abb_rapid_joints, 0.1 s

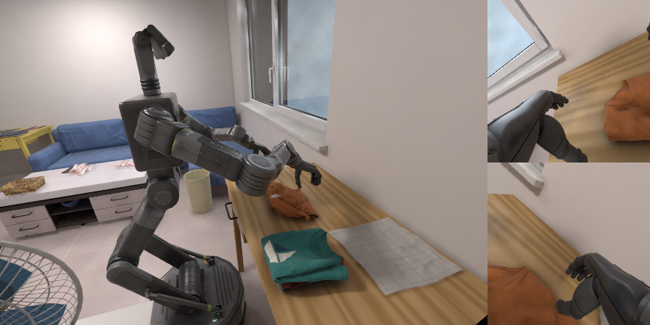R joints 64 31 -80 87 31 -60 62, 581 -113 866, 9 1 -100, 99 9 9, 52, tips 15 13 124, 21 81 125, 4 80 125, -12 81 121, -27 83 109. L joints 39 38 -58 118 13 -88 77, 460 154 882, 11 -6 -99, -96 -26 -9, 96, tips 15 12 123, 21 -106 124, 4 -106 125, -13 -107 122, -29 -104 102. Torso joints 337. Base. Camera 133 -915 1362, 19 90 -39, 97 -23 -7
T_ROB_R: MoveAbsJ [63.7,31.0,-80.0,87.5,30.6,-60.3,61.8], vmax, fine, tool0;
T_ROB_R: g_MoveTo 52.2;
T_ROB_R: Set_thumb [14.9,13.2,124.4];
T_ROB_R: Set_index [20.7,80.6,125.1];
T_ROB_R: Set_middle [4.2,80.2,125.3];
T_ROB_R: Set_ring [-12.2,80.7,121.4];
T_ROB_R: Set_little [-27.3,82.8,109.4];
T_ROB_L: MoveAbsJ [39.2,38.5,-58.4,117.8,12.8,-87.9,77.1], vmax, fine, tool0;
T_ROB_L: g_MoveTo 96.0;
T_ROB_L: Set_thumb [15.1,11.8,122.7];
T_ROB_L: Set_index [21.2,-106.1,124.1];
T_ROB_L: Set_middle [4.0,-106.2,125.1];
T_ROB_L: Set_ring [-12.6,-107.4,121.6];
T_ROB_L: Set_little [-28.6,-104.1,102.3];
Set_torso [336.9];
Set_base [0.0,0.0,0.0];

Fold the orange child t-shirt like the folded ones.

T_ROB_R: MoveAbsJ [63.6,31.0,-80.0,87.4,30.5,-60.3,61.9], vmax, fine, tool0;
T_ROB_R: Set_thumb [14.9,12.4,124.4];
T_ROB_R: Set_index [21.1,81.1,125.4];
T_ROB_R: Set_middle [4.2,80.3,125.3];
T_ROB_R: Set_little [-27.2,82.8,109.4];
T_ROB_L: MoveAbsJ [44.3,35.2,-63.3,117.4,12.8,-91.3,76.8], vmax, fine, tool0;
T_ROB_L: Set_thumb [15.0,11.9,122.7];
T_ROB_L: Set_index [21.2,-106.2,124.4];
T_ROB_L: Set_middle [3.9,-106.0,125.1];
T_ROB_L: Set_ring [-12.5,-107.2,121.7];
T_ROB_L: Set_little [-27.8,-104.4,101.6];
Set_base [0.0,-0.1,0.0];
